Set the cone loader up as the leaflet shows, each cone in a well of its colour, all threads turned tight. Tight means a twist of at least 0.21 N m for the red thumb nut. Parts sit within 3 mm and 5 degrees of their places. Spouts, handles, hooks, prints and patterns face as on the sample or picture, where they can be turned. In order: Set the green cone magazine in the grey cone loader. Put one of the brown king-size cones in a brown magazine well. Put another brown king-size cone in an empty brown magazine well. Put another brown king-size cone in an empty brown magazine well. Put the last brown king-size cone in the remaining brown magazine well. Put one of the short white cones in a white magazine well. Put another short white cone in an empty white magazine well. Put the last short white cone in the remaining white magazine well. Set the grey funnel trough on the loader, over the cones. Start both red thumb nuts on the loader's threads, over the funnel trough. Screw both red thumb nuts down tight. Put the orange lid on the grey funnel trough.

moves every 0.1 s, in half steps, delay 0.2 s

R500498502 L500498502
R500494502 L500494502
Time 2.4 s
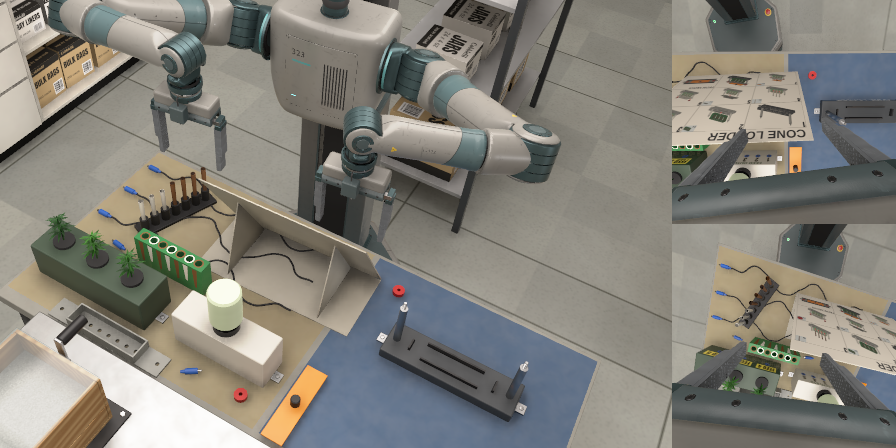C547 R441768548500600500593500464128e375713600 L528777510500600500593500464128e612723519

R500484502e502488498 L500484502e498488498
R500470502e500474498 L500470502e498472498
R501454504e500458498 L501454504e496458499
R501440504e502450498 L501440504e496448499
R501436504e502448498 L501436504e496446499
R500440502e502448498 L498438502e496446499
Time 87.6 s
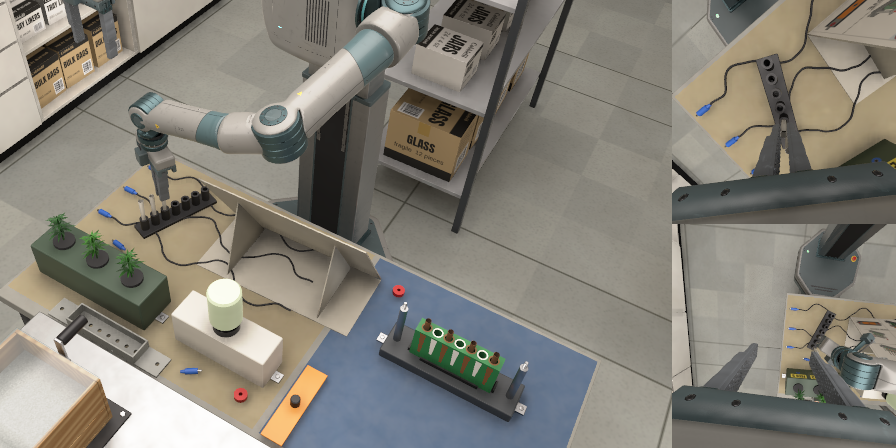C547 R380741605500600500585500447090e350691681 L415824571501600500554500416012e490737538

L505426493500504500500e505454487
L513412473500510500500e517440476
L523410446500516500500
L533416417500518500500
L543426397500520500500
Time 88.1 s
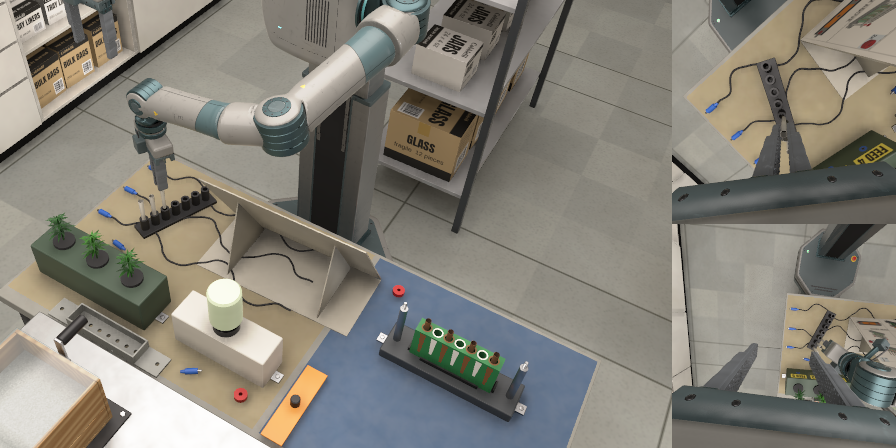C547 R380741605500600500585500447090e350691681 L416810568500600500550500413012e493727534

L551436387500522500500
L559444383500522500500
L571452384500522500500
L583458390500522500500e594470453
L595464398500522500500
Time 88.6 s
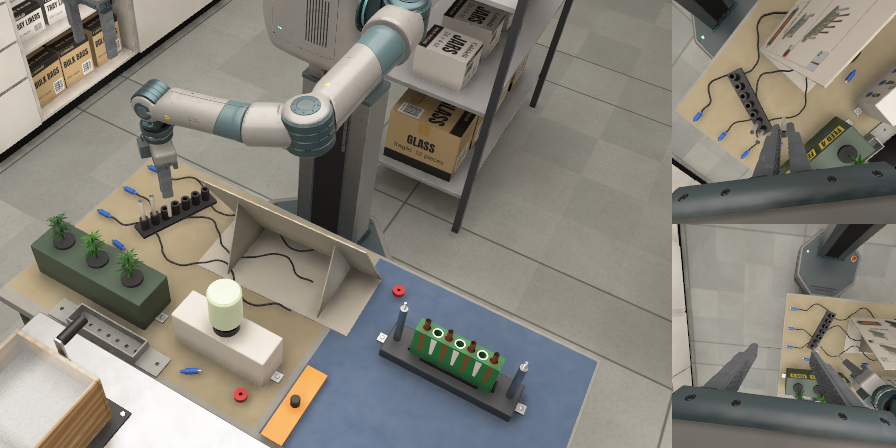C547 R380741604500600500585500447090e350691681 L426797545500600500537500407012e508719524

L605470406500522500500
L612474410500522500500
L617478416500522500500e618486468
L622480421500522500500e621490474
L625482424500522500500e621490480
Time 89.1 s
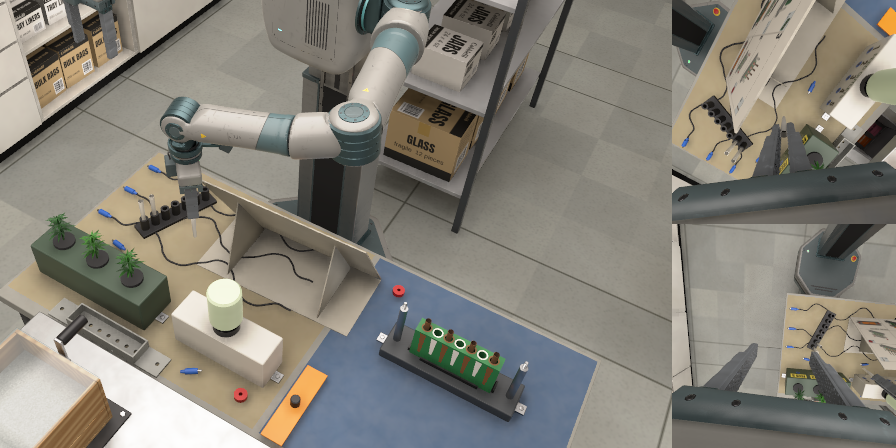C547 R380740604500600500585500447090e350692681 L447792525500600500521500402012e531715515

L628488429500520498500e622496486
L628488431500520498500e621496492
L629488433500520500500e616494498
L629488435500520500500e622494504
L632488437500520500500e619496509
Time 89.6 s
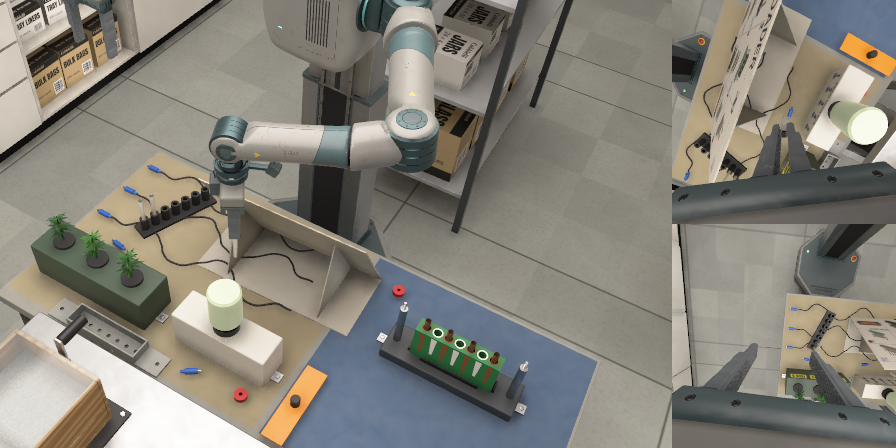C547 R380741604500600500585500447090e350691682 L472789510500600500507500400012e557713512

L632490439500520500500e614500514
L633488441500518500500e611498519
L633490443500518498500e607500524
L633490443500516498500e602500527
L633488445500516498500e599496532
